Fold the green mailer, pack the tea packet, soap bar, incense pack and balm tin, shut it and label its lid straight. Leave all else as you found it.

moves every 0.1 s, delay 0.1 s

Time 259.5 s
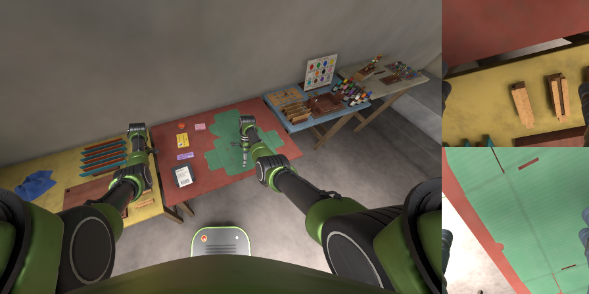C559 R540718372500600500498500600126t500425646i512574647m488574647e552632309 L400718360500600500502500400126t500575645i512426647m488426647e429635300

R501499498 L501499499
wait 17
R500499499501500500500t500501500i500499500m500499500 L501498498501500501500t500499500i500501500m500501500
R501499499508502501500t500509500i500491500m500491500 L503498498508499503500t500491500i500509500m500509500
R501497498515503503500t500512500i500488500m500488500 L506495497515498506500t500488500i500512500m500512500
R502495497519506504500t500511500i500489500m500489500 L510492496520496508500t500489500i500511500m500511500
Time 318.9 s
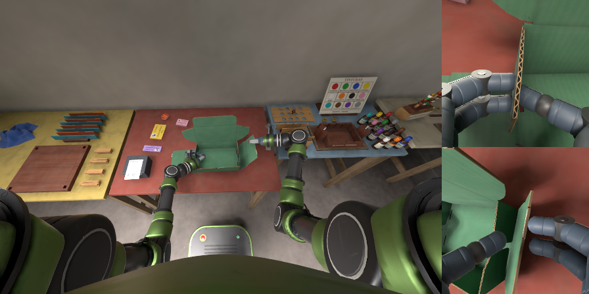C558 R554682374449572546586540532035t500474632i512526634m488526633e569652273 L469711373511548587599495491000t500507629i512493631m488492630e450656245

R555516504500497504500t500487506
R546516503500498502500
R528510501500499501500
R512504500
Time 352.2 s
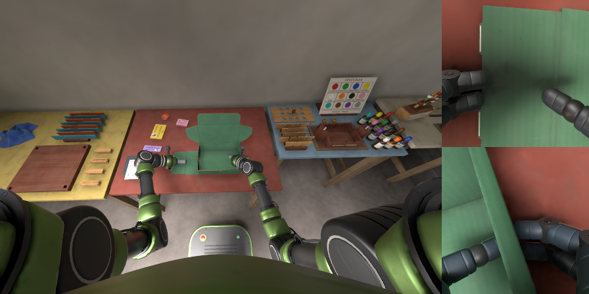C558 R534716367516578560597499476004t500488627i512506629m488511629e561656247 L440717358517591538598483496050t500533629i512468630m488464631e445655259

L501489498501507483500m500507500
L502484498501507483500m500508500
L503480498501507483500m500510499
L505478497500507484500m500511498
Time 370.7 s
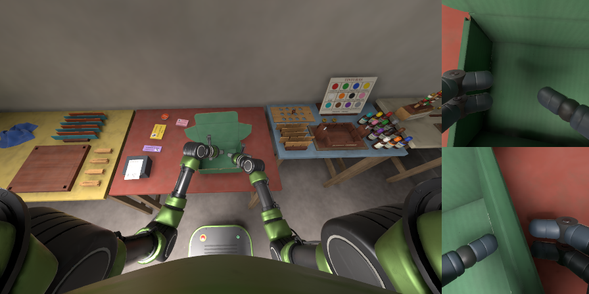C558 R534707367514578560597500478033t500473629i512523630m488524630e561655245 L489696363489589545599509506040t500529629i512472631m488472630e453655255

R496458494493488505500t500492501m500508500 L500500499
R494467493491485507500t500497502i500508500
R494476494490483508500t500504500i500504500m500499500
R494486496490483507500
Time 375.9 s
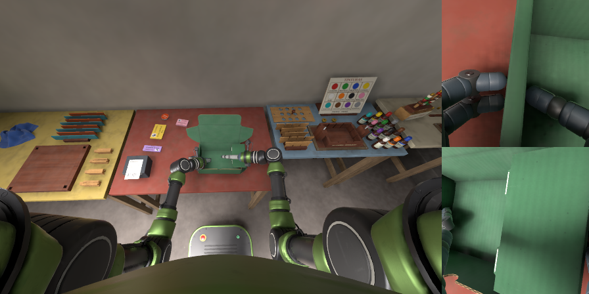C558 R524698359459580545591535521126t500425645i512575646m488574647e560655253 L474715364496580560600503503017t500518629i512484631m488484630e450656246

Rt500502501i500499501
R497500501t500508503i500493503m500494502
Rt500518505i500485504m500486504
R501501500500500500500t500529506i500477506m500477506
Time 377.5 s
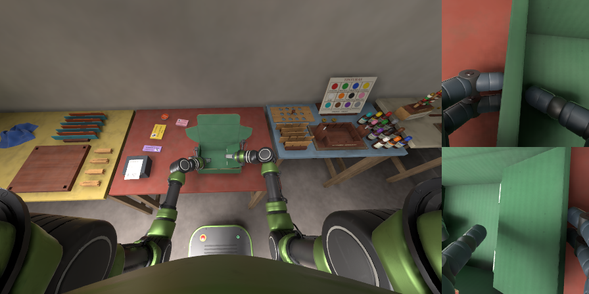C558 R522698360468582548595527516079t500462649i512558650m488558650e560656251 L473715364496580561600503502017t500518629i512484631m488484630e449656246

R500502500499500499500t500476496i500503496m500503496
R500502500t500476496i500502495m500502495
R501502500i500502494m500502494
R503501500500501499500t500500498i500505499m500506499
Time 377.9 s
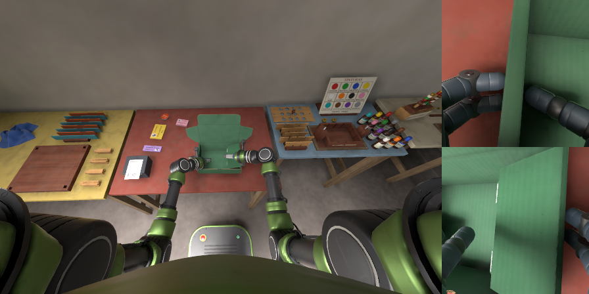C558 R523699361469583547595526516095t500445647i512557647m488557647e560656251 L474715364496580560600503502017t500518629i512484631m488484630e450656246

R503501501t500517500i500496503m500497503
R503501501t500526499i500487504m500488504
R503501501500501499500t500533496i500475503m500476503
R503502501t500517498i500484502m500485502
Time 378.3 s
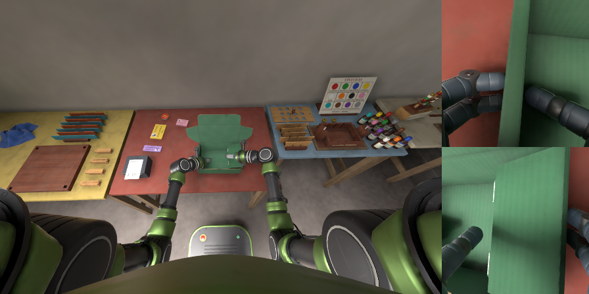C558 R525700361471583547596525515066t500467645i512550649m488550649e560656251 L474715364496580560600503503017t500518629i512484631m488484630e450656246

R503502501500501499500t500513497i500485500m500486500
R502502500500500499500t500498500i500494500m500495500 L500507499
R502501500500500499500t500503499i500490500m500491500
R501503503499500499500t500495501i500497500m500498500
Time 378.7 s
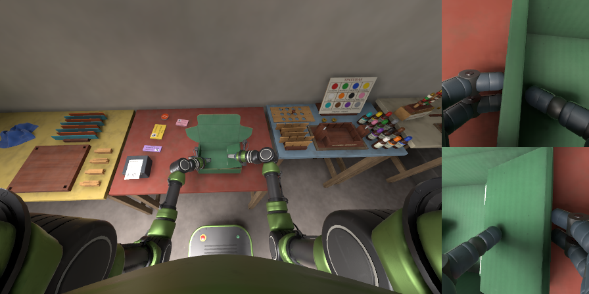C558 R526700361472583548596524514050t500476643i512543649m488544650e560656251 L473715364496580560600503502017t500518629i512484631m488484630e450656246

R501507508497500499500t500503500i500493500m500493500
R500513510495501498500t500496501i500499500m500499500
R500520507494502496500t500506499i500493500m500493500
R501523504495503494500
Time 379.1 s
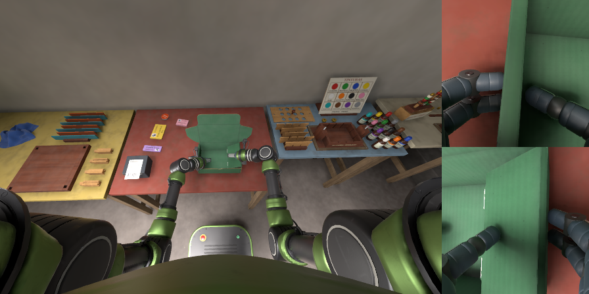C558 R527703364474586545597523513048t500475644i512540649m488541650e560655254 L473715365496580560600503503017t500518629i512484631m488484630e450656246

R502523502496504493500t500513490i500479494m500480494
R503520501497504493500t500513483m500481493
R503516501498504492500t500509485m500484494
R502514499499503492500t500514482i500480478m500481478
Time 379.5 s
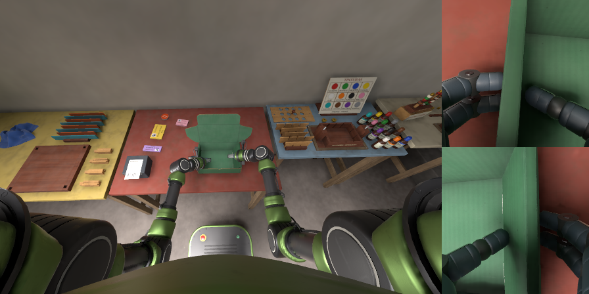C558 R528711365485589542599514507022t500489630i512527645m488528645e559655257 L473715364496580561600503502017t500518629i512484631m488484630e449656246

R502511499501503492500t500505494i500486480m500487481
R502508498502503493500t500507495i500485480m500486481
R502503498503503494500t500500501i500493491m500494492
R503501498503503495500i500498500m500499500
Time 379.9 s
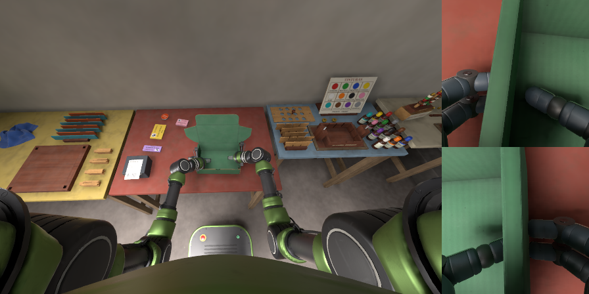C558 R530714364494590544600505503006t500494623i512517628m488517628e560655255 L473716364496579561600503503019t500518629i512482631m488482631e450655245

R503501498503503495500t500501499i500502505m500502505
R504501498503503495500t500498499i500505505m500505505 Li500502499m500502500
R505501499503503495500
R505500500503503495500t500494506i500500499m500494499 Li500502499m500502500
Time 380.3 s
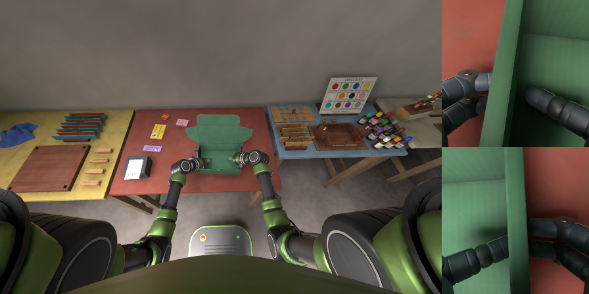C558 R531714364500589546600500500010t500493623i512520632m488520632e560655253 L474716364495579562600504503018t500518629i512483631m488483631e450656245

R505500500503502496500t500493506i500498498
R504500500502502497500
R504501499502501497500m500494499 Li500502499m500502499
Rm500495500
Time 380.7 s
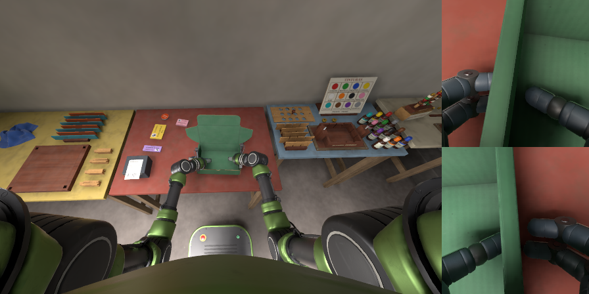C558 R533714364505587549600495497014t500485629i512519631m488514631e560655252 L474716364495578562600504503018t500518629i512483631m488483631e450656245

Rm500495500 Li500503499m500503499
R501500500m500495500
Rm500495500 Li500503500
Rm500495500
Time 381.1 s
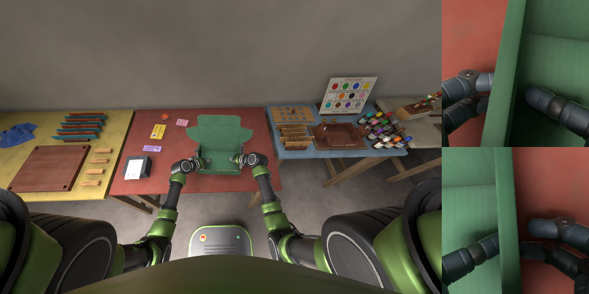C558 R533714364507587550600494497012t500484629i512519631m488509631e560655251 L474716364495578562600504503017t500518629i512484630m488483631e450656245

Rt500507496i500494498m500496497
Rt500515490i500488494m500491493
Rt500520485i500485492m500487490 Li500502499
R500500500t500518487
R501500500500501500500i500493497m500484490 Li500501499
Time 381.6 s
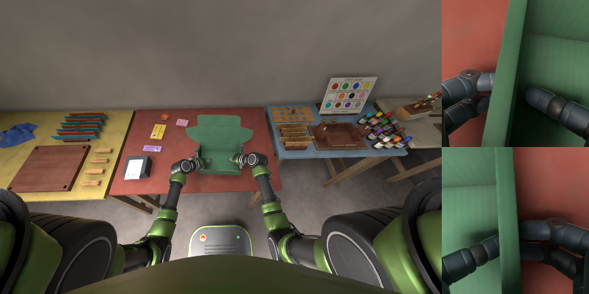C558 R533714364507587550600494497004t500488627i512510626m488508630e560655251 L474716364495578562600504503017t500518629i512484631m488484631e450656245

Rt500517489m500484491
hold
R500500500501500500500
R499502497505502500500
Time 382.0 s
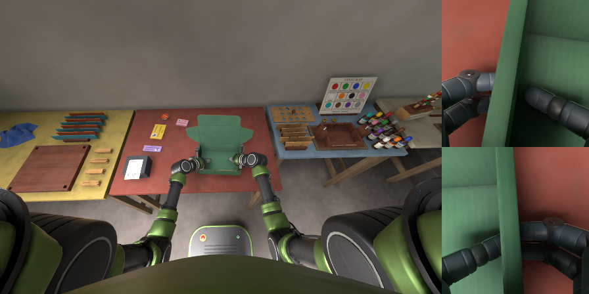C558 R533715364508587549600493496004t500488627i512509626m488508630e560655251 L474716364495578562600504504017t500518629i512484631m488484631e450656245

R498504494510504500500
R497505494512504501500 Li500500499
R498506496512502500500
R498507497509500500500t500515489i500492495m500482489
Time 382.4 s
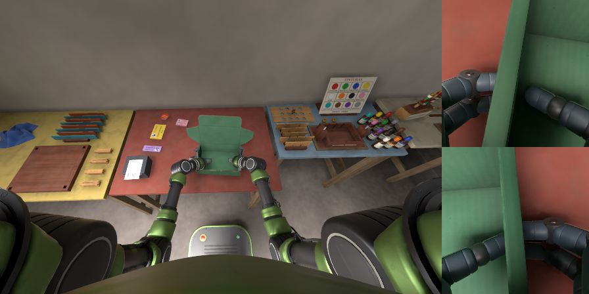C558 R533715363510582556600493493003t500489627i512510627m488509630e560656247 L474716364495578562600504503017t500518629i512484630m488483631e450656245

Rt500516488i500492496m500483491 Li500501500
R499509498506500500500
hold
R498508498 Lm500502499
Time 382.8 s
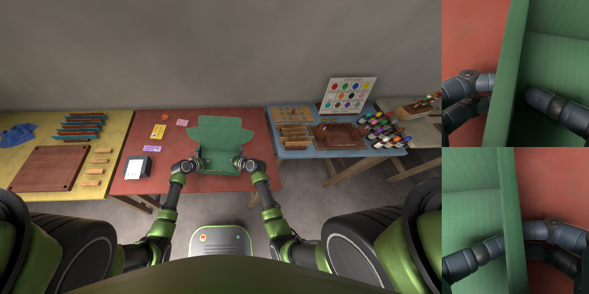C558 R533715364510581558599494492003t500489627i512510628m488509630e561656247 L474716364495578562600504503017t500518629i512484630m488483631e450656245

hold
hold
R497508497507498501500t500513491i500494496m500487493
R496509497507497502500t500504497i500498499m500495498 Li500500501
R495512497t500499500i500501500m500500501
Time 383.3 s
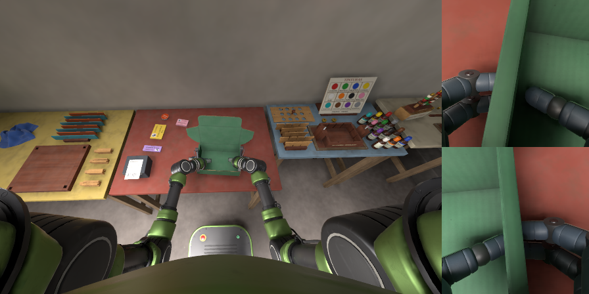C558 R533715364509581558600495492004t500489627i512510628m488509630e561656247 L474716364495578562600504503017t500518629i512484630m488483631e450656245

R496514497t500498500i500502500m500501500
R496515497t500496500i500502500m500502500
R497516496t500496500i500502500m500502499
Rt500498500 Li500501499
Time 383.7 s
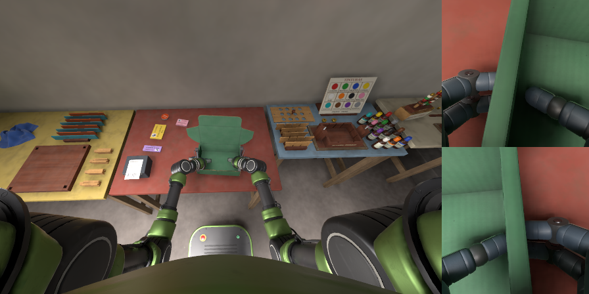C558 R532716364507581558600496493010t500486628i512513628m488513631e561656247 L474716364495578562600504503018t500518629i512483631m488483631e450656245

R498516495
R499516496
R499515496
R499510496i500500499m500499500
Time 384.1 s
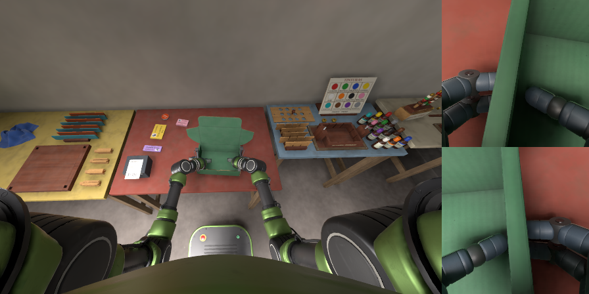C558 R532716364507581558600496493012t500485628i512515628m488514630e561656248 L474716365495578562600504503017t500518629i512483631m488483631e450656246

R499505496507499500500
R499504497
Lm500503499
hold
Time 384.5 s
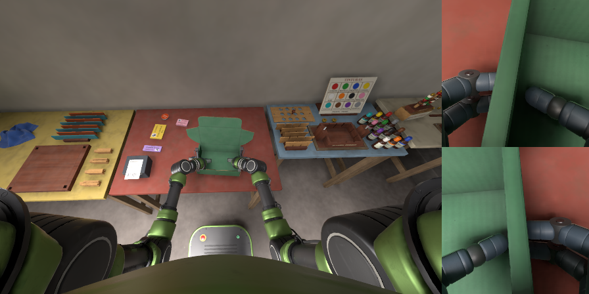C558 R532715364507581559600497493013t500485628i512515628m488514631e561656246 L474716364495578562600504503017t500518629i512483631m488483631e450656245

Rm500498500
R499506497
Ri500499500
Rm500498499
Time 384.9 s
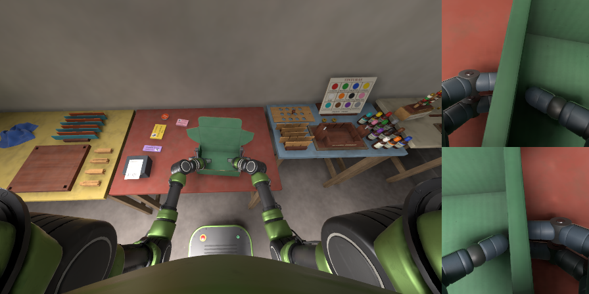C558 R532715364507580560600497493013t500485628i512515628m488514631e561656246 L474716364495578562600504503017t500518629i512483631m488483631e450656245

R500502496503501499500t500492501i500509502m500510499 L498498500501503500500t500507500i500492499m500495499
R500495492502504498500t500491502i500511503m500512499 L495490502500506501500i500491499m500493499
R500485491501505498500t500491501i500511502m500512499 L494481503498507502500t500507500i500491500m500491499
R500476493498503498500t500493501i500506501m500507500 L495472503496505501500t500505500m500493500
R500467495495501499500t500493500i500505500m500506500 L497466501493502501500t500506500i500495501m500493501
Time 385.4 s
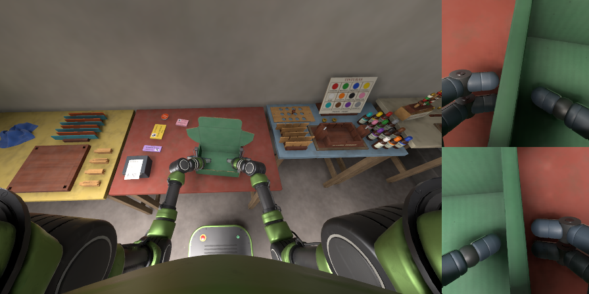C558 R532714361511580559599495489030t500477629i512524630m488523630e561655243 L473714364496579561600505499030t500524629i512476630m488478630e450655245

R500462498491500500500 L499462499491501501500
R500458499490500501500t500494500i500505500m500505500 L500459499489500501500t500506500i500494500m500494501
R501457500489500501500 L500457499488500501500i500496500
R500464499490500501500 L500464500490500501500
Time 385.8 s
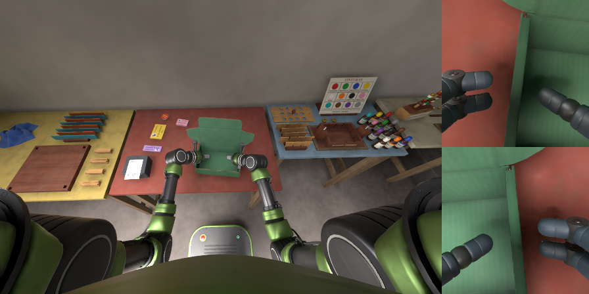C558 R532702361511585552599494489042t500470629i512529630m488529630e561655245 L472702365497584554600506496042t500530629i512471631m488471631e450655249

R501478499 L500478499m500499500
L500491499497500500500
hold
R500499499
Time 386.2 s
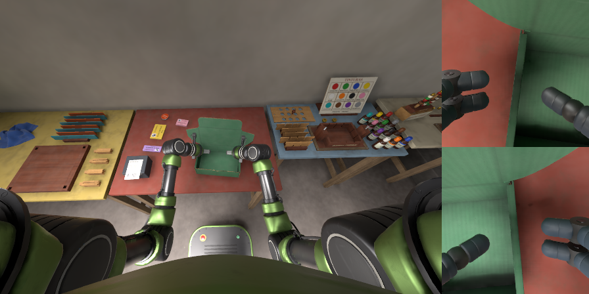C558 R533693360510589544599494490047t500468629i512531630m488531630e560655249 L472693364496589546600506496047t500533629i512469631m488468631e451655254

hold
R502500497 L497499499499500500500
R517499486499500501500 L482499500495499500500
R534499473498500501500 L464498501489498499500
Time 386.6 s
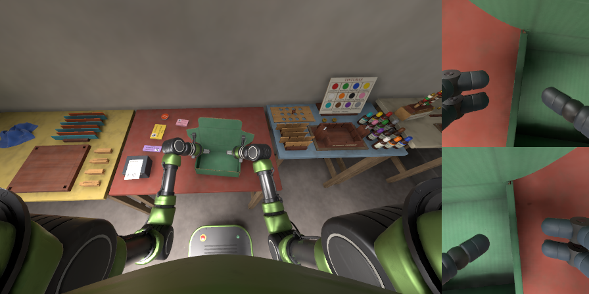C558 R533692360510589544599494490047t500468629i512531630m488531630e560655250 L471693364496589545600506496047t500533629i512469631m488468631e451655255

R547498463497500502500 L451497501485497499500
R551498460496500502500 L447496501483497499500
R552498459496500502500 L445497500482497499500
R552498459496500502500 L445497501482497499500
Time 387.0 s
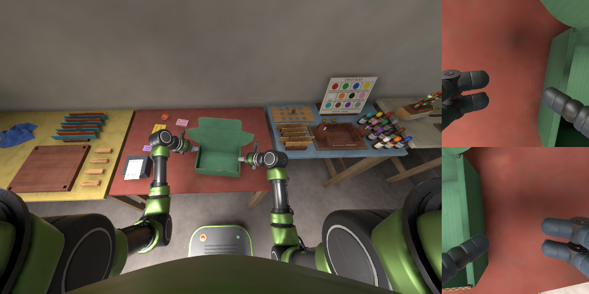C558 R551692346508591540599496490047t500468629i512531630m488531630e560655237 L453692365497596526600504498047t500533629i512469631m488468631e447653266

R553498459496500502500 L445497501482497499500
R553498459496500502500 L448496501483497499500
R553498459496500502500 L463497500488498500500
R550498460496500502500
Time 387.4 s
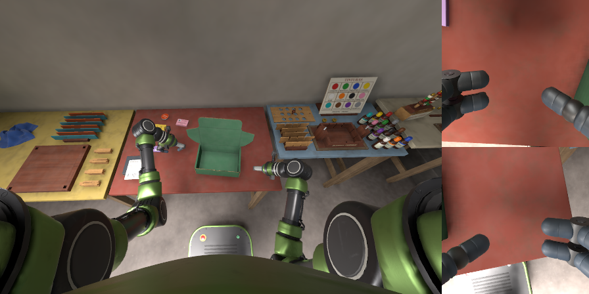C558 R566691334505593537600498491047t500468629i512531630m488531630e556654231 L437691365498600509600502501047t500533629i512469631m488468631e443650276

R535498472 L494499499
R519499484498500500500
hold
hold
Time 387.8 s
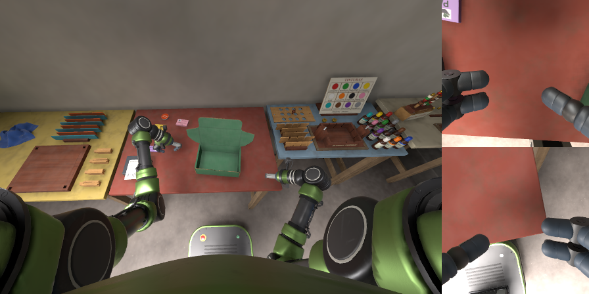C558 R577691326503594535600500491047t500468629i512531630m488531630e550653231 L434691365497600505600502501047t500533629i512469631m488468631e441649279

hold
hold
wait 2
R501500499 L501499498
hold
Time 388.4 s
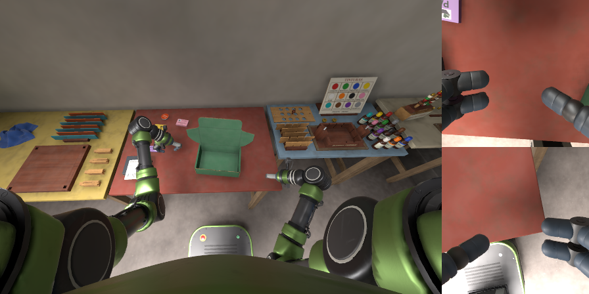C558 R578691325504594534600499491047t500468629i512531630m488531630e550653231 L434691365497600505600503501047t500533629i512469631m488468631e441649279

L501499499
hold
hold
B502502498
B510509495
